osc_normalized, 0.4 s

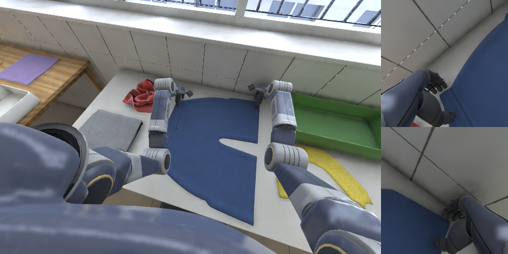R 727 -188 807, 0 0 -100, 100 1 0, 52, tips 15 13 124, 21 80 125, 4 81 125, -12 81 122, -28 83 109. L 607 238 808, 0 0 -100, -100 -1 0, 52, tips 15 -13 124, 21 -80 125, 4 -81 125, -12 -81 122, -27 -83 109. Base. Head 17 59. Camera 100 20 1429, 49 15 -86, 29 -96 0

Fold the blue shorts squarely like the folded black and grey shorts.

[0.002, -0.003, -0.073, 0.000, 0.000, 0.000, -0.09, 0.000, 0.000, 0.000, 0.000, 0.000, 0.000, 0.000, 0.000, 0.000, 0.000, 0.000, 0.000, 0.000, 0.000, 0.000, -0.004, -0.013, -0.075, 0.000, 0.000, 0.000, -0.09, 0.000, 0.000, 0.000, 0.000, 0.000, 0.000, 0.000, 0.000, 0.000, 0.000, 0.000, 0.000, 0.000, 0.000, 0.000, 0.000, 0.000, 0.000, 0.000, 0.000]
